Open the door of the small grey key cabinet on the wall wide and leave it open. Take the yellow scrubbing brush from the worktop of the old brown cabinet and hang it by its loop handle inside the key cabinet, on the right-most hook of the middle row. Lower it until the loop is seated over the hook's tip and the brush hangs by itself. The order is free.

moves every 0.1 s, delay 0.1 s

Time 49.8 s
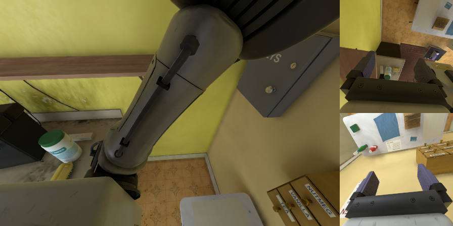C543 R598549147500600500492500600094e528521110 L534522360500600500508500400094e515493282 E586543

hold
B500500502
B501500509
B501500517
B502500526
B503500534
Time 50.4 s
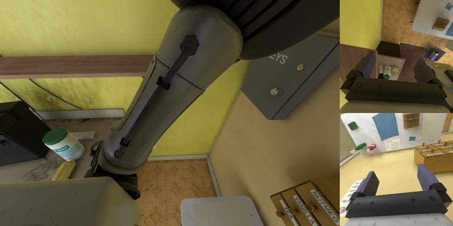C543 R598549147500600500492500600094e526521110 L534522360500600500508500400094e515493282 E586543

B504500542
B504500549
B504499556
B505499563
B506499567
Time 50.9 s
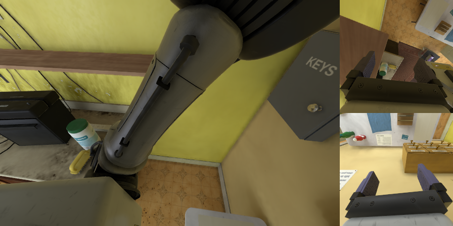C543 R598549147500600500492500600094e524521109 L534522360500600500508500400094e516493281 E586543

B507498571
B507498576
B507498579
B506497581
B506496581
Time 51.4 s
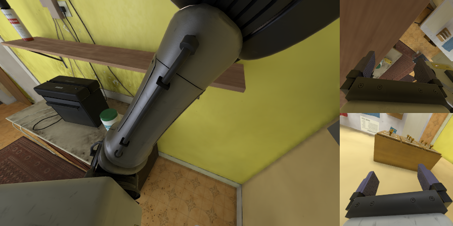C543 R598549147500600500492500600094e524521109 L534522360500600500508500400094e516493281 E586543

B507496581
B507496581
B506496579
B505496575
B504495572
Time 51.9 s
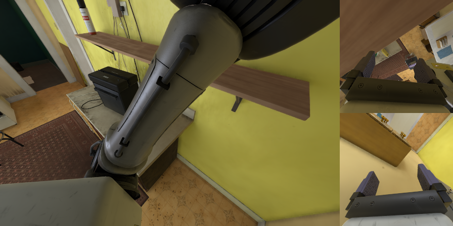C543 R598549147500600500492500600094e524521109 L534522360500600500508500400094e516493281 E586543

B504495568
B504496563
B503496557
B502497550
B502497543
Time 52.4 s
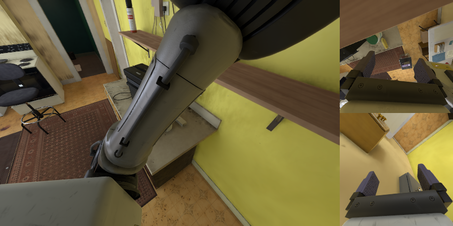C543 R598549147500600500492500600094e525521110 L534522360500600500508500400094e516493282 E586543

B501497536
B501498528
B501499519
B500499510
hold
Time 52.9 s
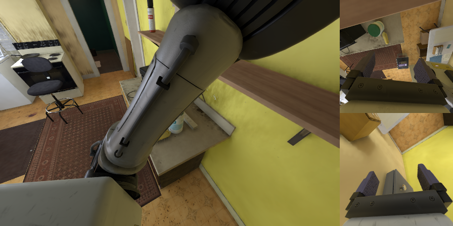C543 R598549147500600500492500600094e527521110 L534522360500600500508500400094e515493282 E586543

hold
hold
hold
E495501
E477503
E450507
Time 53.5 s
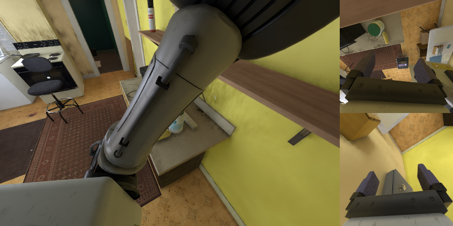C543 R599549149500600500491500600094e529521111 L533522361500600500509500400094e514493283 E585543

E418511
E388516
E365519
E349521
E343522
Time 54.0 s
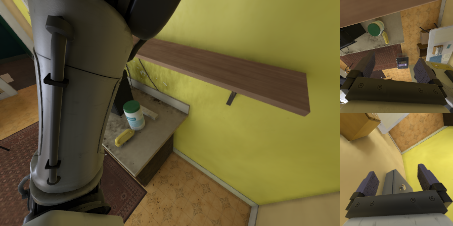C548 R628547221500600500435500576094e592519150 L452520357500600500564500423094e481491282 E550548

E345522
E358520
E380517
E408513
E442508
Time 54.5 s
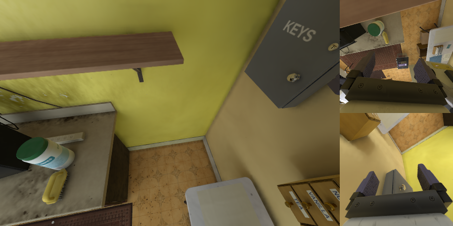C554 R605545306500600500402500518094e622517228 L383519299500600500598500482094e453489260 E511554

hold
hold
hold
hold
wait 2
R500502502501499497462
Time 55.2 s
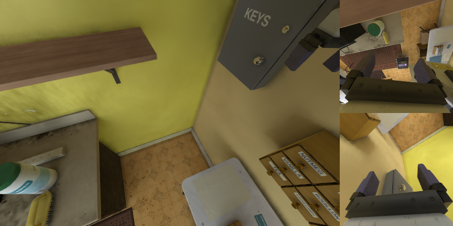C555 R592545321500600500400500503094e621517246 L374518281500600500600500497094e449489253 E502555

R499504505502498494500
R498506508503496490500
R497508511505495487500
R497509512506494486500
R498510512505494485500
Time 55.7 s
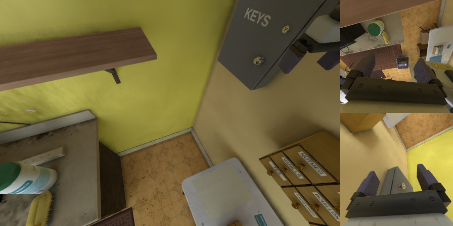C555 R592547324514599506401514498087e619516248 L374518281500600500600500497094e449489253 E502555

R498509513505494484500
R497509513506494484500
R496509513506494484500e493502509
R497509513506494484500
R497508513506493484500
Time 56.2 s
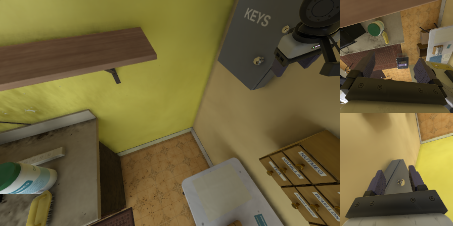C555 R590553331541589519410543490056e614515252 L374518281500600500600500497094e449489253 E502555

R497508513506493484500e493502510
R496508513505494485500e495507513
R496508513505494485500
R496508513506494484500
R496508513506494484500e491505512
